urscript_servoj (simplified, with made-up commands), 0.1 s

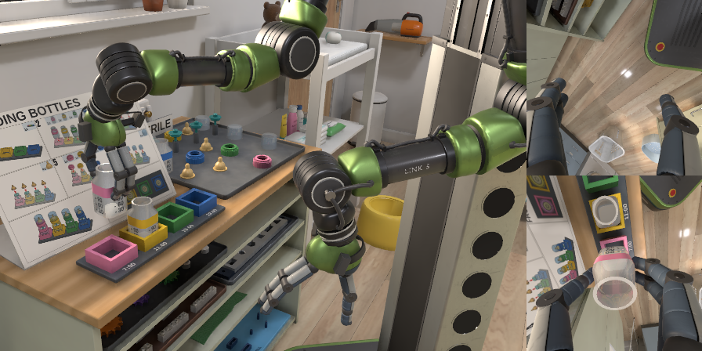R joints -28 23 72 -39 -85 -105, 590 -24 170, -1 -1 -100, -68 73 0, 44, tips 0 -31 145, 12 31 146, -12 31 146. L joints 0 -29 107 0 -100 0, 258 220 47, 30 0 -95, -95 0 -30, 126, tips 0 75 145, 12 -74 147, -12 -74 147. Torso joints 713. Base. Camera 471 867 592, -17 -89 -41, -98 17 5
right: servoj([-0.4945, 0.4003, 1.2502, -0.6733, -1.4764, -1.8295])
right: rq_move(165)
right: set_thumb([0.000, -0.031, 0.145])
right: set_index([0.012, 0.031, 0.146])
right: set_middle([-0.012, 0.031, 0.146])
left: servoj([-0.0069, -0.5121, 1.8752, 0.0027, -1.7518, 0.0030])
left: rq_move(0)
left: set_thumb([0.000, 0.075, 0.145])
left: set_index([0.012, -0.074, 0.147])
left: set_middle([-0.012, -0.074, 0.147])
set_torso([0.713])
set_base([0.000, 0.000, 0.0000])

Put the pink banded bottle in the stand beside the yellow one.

right: servoj([-0.4982, 0.4048, 1.1333, -0.6722, -1.3204, -1.8264])
right: rq_move(195)
right: set_thumb([0.000, -0.015, 0.140])
right: set_index([0.012, 0.018, 0.144])
right: set_middle([-0.012, 0.018, 0.144])
left: servoj([-0.0067, -0.5130, 1.8759, 0.0030, -1.7512, 0.0026])
set_base([0.000, 0.000, 0.0001])
